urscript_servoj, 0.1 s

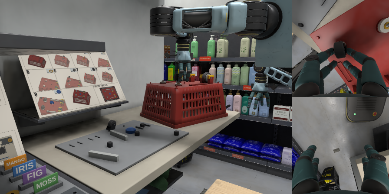R joints -12 15 7 126 18 -114 -87, 334 -302 46, 0 0 -100, 0 100 0, 112, tips 19 -66 131, 19 66 131, -19 66 131, -19 -66 131. L joints 90 52 -90 111 -89 91 35, 442 185 215, 0 0 -100, 91 -42 0, 24, tips 18 21 132, 19 -19 132, -19 -15 131, -19 16 131. Torso joints 744. Base. Camera -363 887 303, 84 -51 -17, -52 -85 0
servoj([-0.2070, 0.2600, 0.1231, 2.1906, 0.3064, -1.9917, -1.5128]) # right
rq_move(0) # right
set_thumb([0.019, -0.066, 0.131]) # right
set_index([0.019, 0.066, 0.131]) # right
set_middle([-0.019, 0.066, 0.131]) # right
set_ring([-0.019, -0.066, 0.131]) # right
servoj([1.5779, 0.9025, -1.5640, 1.9452, -1.5606, 1.5802, 0.6088]) # left
rq_move(201) # left
set_thumb([0.018, 0.021, 0.132]) # left
set_index([0.019, -0.019, 0.132]) # left
set_middle([-0.019, -0.015, 0.131]) # left
set_ring([-0.019, 0.016, 0.131]) # left
set_torso([0.744])
set_base([0.000, 0.000, 0.0000])

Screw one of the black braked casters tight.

servoj([1.5734, 0.9159, -1.5605, 1.9594, -1.5625, 1.5825, 0.3943]) # left
rq_move(241) # left
set_thumb([0.018, 0.000, 0.123]) # left
set_index([0.019, 0.006, 0.119]) # left
set_middle([-0.019, 0.007, 0.119]) # left
set_ring([-0.019, -0.007, 0.119]) # left
set_base([0.000, 0.000, 0.0003])
